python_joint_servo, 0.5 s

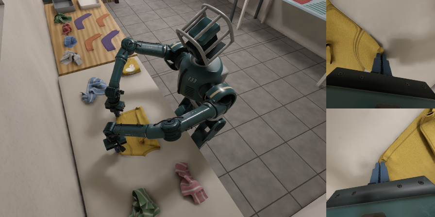R joints 106 23 -126 84 -71 64 -1, 521 -138 880, 1 -1 -100, -79 61 -1, 2. L joints 95 12 -115 55 108 -74 -51, 593 103 875, 0 0 -100, 100 0 0, 4. Torso joints 369. Base. Camera 602 683 1879, -29 -57 -77, -90 44 1
right.servo_j([1.854, 0.407, -2.191, 1.464, -1.240, 1.115, -0.018])
right.gripper.move(0.002)
left.servo_j([1.653, 0.201, -2.001, 0.953, 1.889, -1.286, -0.882])
left.gripper.move(0.004)
torso.move(0.369)
base.move(0.000, 0.000, 0.000)

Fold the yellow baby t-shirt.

right.servo_j([1.872, 0.418, -2.187, 1.503, -1.274, 1.115, -0.096])
right.gripper.move(0.004)
left.servo_j([1.718, 0.271, -1.994, 1.112, 1.869, -1.279, -0.790])
left.gripper.move(0.003)
